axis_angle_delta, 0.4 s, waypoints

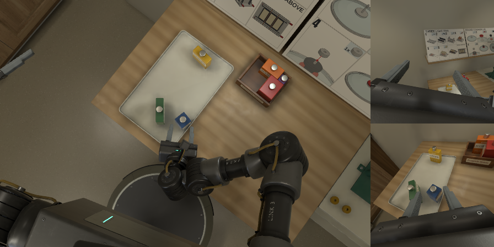R 398 25 960, 77 20 -60, 25 -97 0, 54. L 420 416 1384, 86 -50 -7, -50 -83 -26, 110. Camera 285 -33 2123, 12 5 -99, 37 -93 0

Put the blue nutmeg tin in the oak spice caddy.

right position: 3.7 1.0 -4.6
left position: 0.0 0.0 0.0
